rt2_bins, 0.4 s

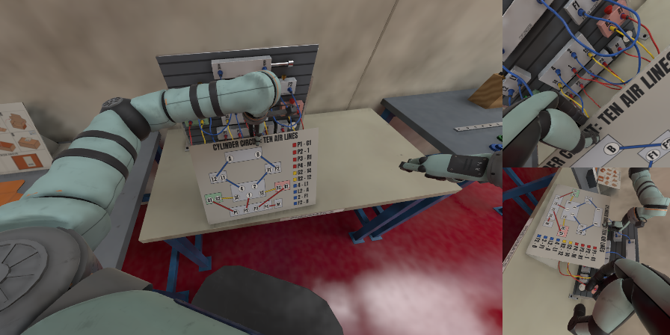R 446 -268 301, 56 -9 -82, 17 99 1, 13, tips 14 21 91, 14 57 92, 6 36 62. L 504 130 255, -16 -10 -98, -84 -51 19, 0, tips 13 -33 104, 16 -43 106, 4 -44 105. Base. Head 17 46. Camera 111 22 613, 61 20 -77, 28 -96 -2

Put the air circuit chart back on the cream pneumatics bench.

0 128 128 128 128 128 128 215 128 128 128 128 128 128 128 128 128 129 128 127 128 128 128 255 125 145 135 127 116 134 128 124 130 128 128 128 128 128
